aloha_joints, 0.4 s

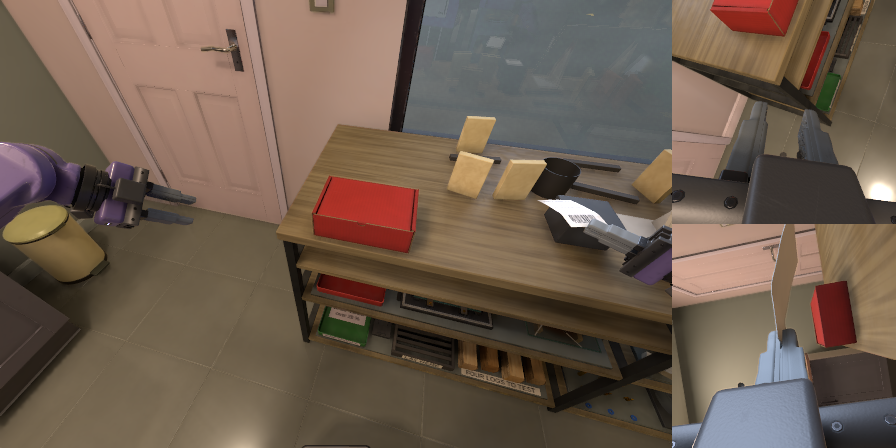R joints 90 97 73 81 33 -73 1, 510 -508 933, 72 70 0, 0 0 -100, 0. L joints 92 84 101 109 -36 -73 -61, 513 282 977, 37 -65 -66, -86 2 -51, 30. Torso joints 621. Base. Head 0 46. Camera 126 1 1338, 70 0 -72, 0 -100 0
[1.598, 1.459, 1.763, 1.895, -0.634, -1.280, -1.070, 0.32, 1.570, 1.689, 1.271, 1.416, 0.568, -1.266, 0.011, 0.00, 0.621, 0.000, 0.000, 0.000, 0.001, 0.803]

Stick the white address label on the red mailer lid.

[1.601, 1.458, 1.763, 1.899, -0.634, -1.281, -1.062, 0.32, 1.571, 1.702, 1.273, 1.425, 0.566, -1.270, 0.014, 0.01, 0.621, -0.007, 0.000, 0.012, 0.003, 0.802]
